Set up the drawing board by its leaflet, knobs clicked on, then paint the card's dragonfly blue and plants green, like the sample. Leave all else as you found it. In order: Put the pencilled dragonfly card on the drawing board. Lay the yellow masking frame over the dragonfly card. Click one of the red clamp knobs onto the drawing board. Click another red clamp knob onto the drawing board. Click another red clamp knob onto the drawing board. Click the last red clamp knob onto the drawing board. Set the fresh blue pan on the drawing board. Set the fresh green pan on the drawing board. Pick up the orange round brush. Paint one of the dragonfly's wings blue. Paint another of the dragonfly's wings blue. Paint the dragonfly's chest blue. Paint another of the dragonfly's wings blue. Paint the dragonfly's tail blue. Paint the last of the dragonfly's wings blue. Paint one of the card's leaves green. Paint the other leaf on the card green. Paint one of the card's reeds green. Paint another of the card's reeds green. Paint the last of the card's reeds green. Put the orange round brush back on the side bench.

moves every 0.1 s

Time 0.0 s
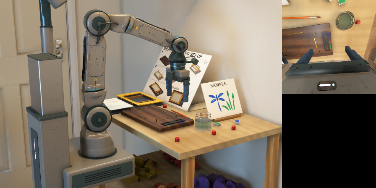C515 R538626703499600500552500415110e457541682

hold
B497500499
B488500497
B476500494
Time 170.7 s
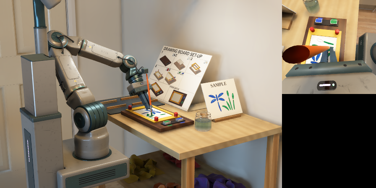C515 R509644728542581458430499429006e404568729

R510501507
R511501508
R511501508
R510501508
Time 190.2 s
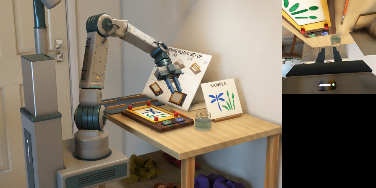C515 R539624724533571437588500547026e457547710

done
